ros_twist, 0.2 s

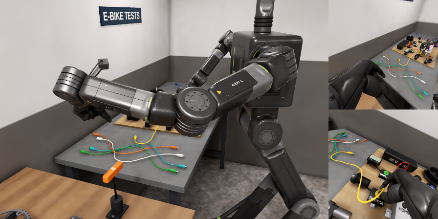R 295 -368 901, 9 26 -96, 94 -33 0, 0, tips 15 38 124, 16 57 125, 6 44 74, -10 40 66, -21 39 59. L 542 230 1114, -44 -37 -82, -65 76 0, 11, tips 15 -29 125, 15 -66 126, 6 -44 74, -10 -40 66, -21 -39 60. Base. Camera 321 979 1421, 4 -94 -35, -100 -3 -2

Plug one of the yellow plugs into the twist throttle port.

right_twist: {linear: {x: 0.004, y: -0.003, z: 0.005}, angular: {x: 0.00, y: 0.00, z: 0.00}}
right_gripper: {position: 0.000}
right_thumb: {thumb_x: 0.000, thumb_y: 0.040, thumb_z: -0.013}
right_index: {index_x: 0.004, index_y: -0.034, index_z: -0.013}
right_middle: {middle_x: 0.000, middle_y: 0.000, middle_z: -0.009}
right_ring: {ring_x: 0.000, ring_y: 0.000, ring_z: -0.009}
right_little: {little_x: -0.001, little_y: 0.005, little_z: -0.008}
left_twist: {linear: {x: 0.000, y: 0.000, z: 0.000}, angular: {x: 0.00, y: 0.00, z: 0.00}}
left_gripper: {position: 0.011}
left_thumb: {thumb_x: 0.000, thumb_y: 0.000, thumb_z: 0.000}
left_index: {index_x: 0.000, index_y: 0.000, index_z: 0.000}
left_middle: {middle_x: 0.000, middle_y: 0.000, middle_z: 0.000}
left_ring: {ring_x: 0.000, ring_y: 0.000, ring_z: 0.000}
left_little: {little_x: 0.000, little_y: 0.000, little_z: 0.000}
cmd_vel: {linear: {x: 0.000, y: 0.000}, angular: {z: 0.00}}
